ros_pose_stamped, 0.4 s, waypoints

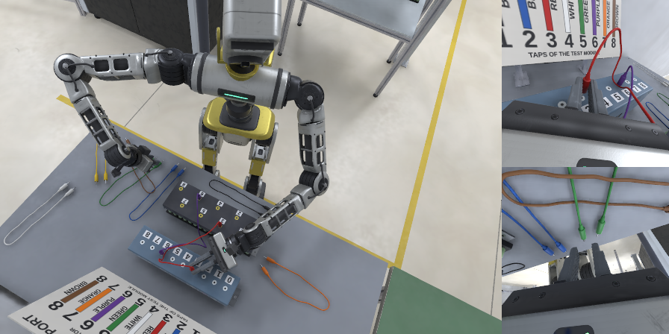R 240 -284 59, -44 23 -87, -46 -89 0, 23. L 604 -14 146, 62 -76 -19, -78 -63 0, 12. Base. Camera 717 92 1102, -46 0 -89, -19 98 9
right_pose: {position: {x: 0.2398, y: -0.2844, z: 0.0595}, orientation: {x: -0.938, y: 0.231, z: 0.250, w: 0.061}}
right_gripper: {position: 0.0235}
left_pose: {position: {x: 0.6045, y: -0.0141, z: 0.1462}, orientation: {x: 0.696, y: -0.334, z: 0.574, w: 0.273}}
left_gripper: {position: 0.0117}
base: {forward: 0.0000, left: 0.0000, turn_left: 0.000}

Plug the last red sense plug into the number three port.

right_pose: {position: {x: 0.2397, y: -0.2843, z: 0.0595}, orientation: {x: -0.938, y: 0.231, z: 0.250, w: 0.061}}
left_pose: {position: {x: 0.6045, y: -0.0137, z: 0.1438}, orientation: {x: 0.696, y: -0.333, z: 0.574, w: 0.275}}
left_gripper: {position: 0.0000}
base: {forward: 0.0001, left: 0.0000, turn_left: 0.000}
